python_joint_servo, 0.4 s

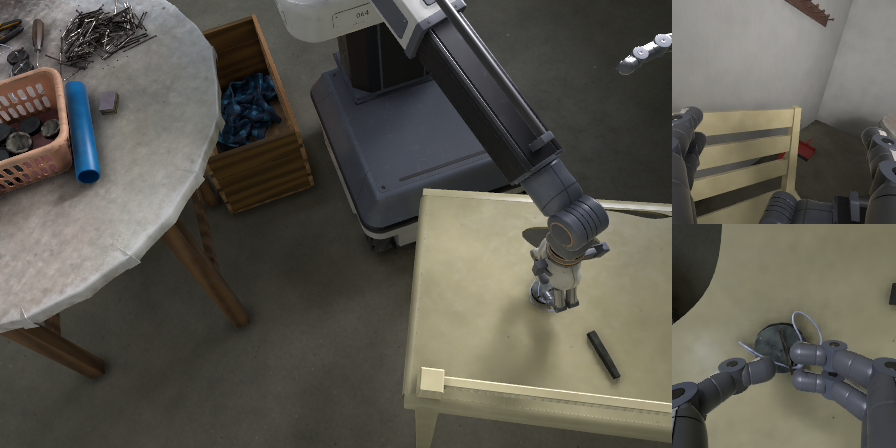R joints -16 69 242 0 -67 17, 651 4 459, 3 1 -100, 100 -2 3, 10, tips 0 -14 130, 12 12 130, -12 13 130. L joints 15 90 36 88 -71 8, 627 90 930, 56 -83 -4, -82 -56 14, 126, tips 0 75 145, 12 -74 147, -12 -74 147. Torso joints 433. Camera 952 -384 1487, -49 5 -87, 31 95 -12
right.servo_j([-0.282, 1.202, 0.242, -0.004, -1.170, 0.302])
right.gripper.move(0.010)
right.move_thumb(0.000, -0.014, 0.130)
right.move_index(0.012, 0.012, 0.130)
right.move_middle(-0.012, 0.013, 0.130)
left.servo_j([0.270, 1.566, 0.036, 1.532, -1.246, 0.144])
left.gripper.move(0.126)
left.move_thumb(0.000, 0.075, 0.145)
left.move_index(0.012, -0.074, 0.147)
left.move_middle(-0.012, -0.074, 0.147)
torso.move(0.433)

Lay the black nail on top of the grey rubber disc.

right.servo_j([-0.282, 1.217, 0.232, -0.006, -1.167, 0.303])
right.gripper.move(0.016)
right.move_thumb(0.000, -0.018, 0.130)
right.move_index(0.012, 0.017, 0.130)
right.move_middle(-0.012, 0.017, 0.130)
